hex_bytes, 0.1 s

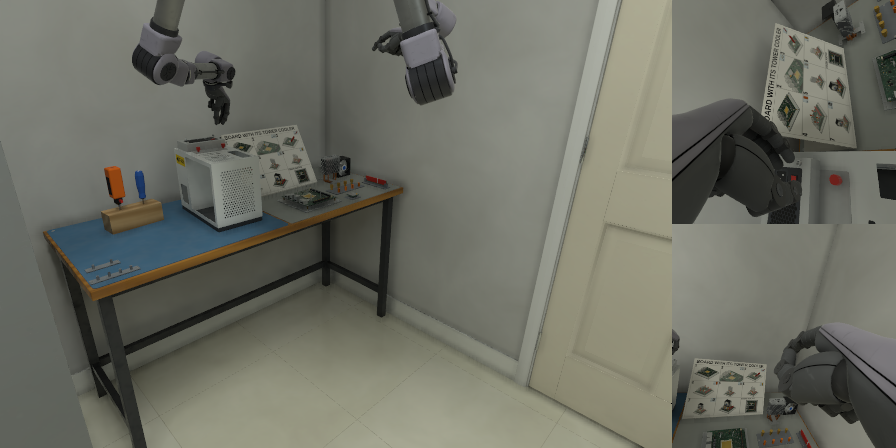R 143 22 1377, -52 79 32, -18 -47 87, 0, tips 33 78 95, 26 110 121, 5 40 64, -11 38 58, -27 36 55. L -441 246 1602, -22 97 -6, -20 -10 -97, 20, tips 15 -29 124, 22 -64 125, 5 -65 125, -11 -40 65, -27 -37 59. Base. Camera 1353, 0 38 92, 100 -1 0

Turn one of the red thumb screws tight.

800800800800800800FFF8008008008008008008008008008008008008008008008418288958A38486DFC95800800800800800800800800800800800800800800800800800800
